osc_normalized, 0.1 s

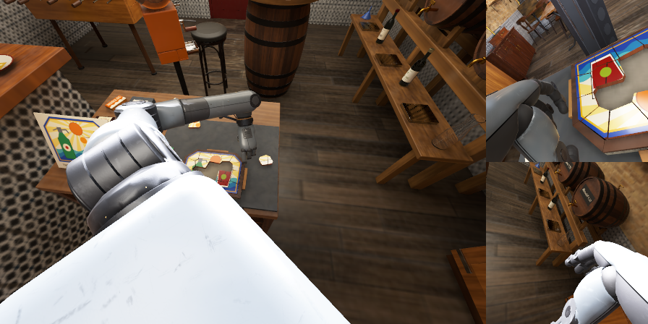R 560 -232 1346, 0 0 -100, 100 0 0, 96, tips 17 -13 122, 29 106 123, 6 107 125, -18 107 121. L 401 371 876, -1 -1 -100, 48 88 -1, 29, tips 17 -15 108, 27 -78 109, 6 -44 75, -13 -40 66. Base. Head 47 57. Camera 97 51 1512, 37 40 -84, 73 -68 0

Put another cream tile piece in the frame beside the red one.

[0.000, 0.000, 0.000, 0.000, 0.000, 0.000, -1.00, 0.000, 0.000, 0.000, 0.000, 0.000, 0.000, 0.000, 0.000, 0.000, 0.000, 0.000, 0.000, 0.093, -0.089, -0.016, -0.004, -0.003, 0.068, 0.39, 0.000, 0.000, 0.000, 0.000, 0.000, 0.000, 0.000, 0.000, 0.000, 0.000, 0.000, 0.000, 0.000, 0.000, 0.000, 0.000, 0.000]
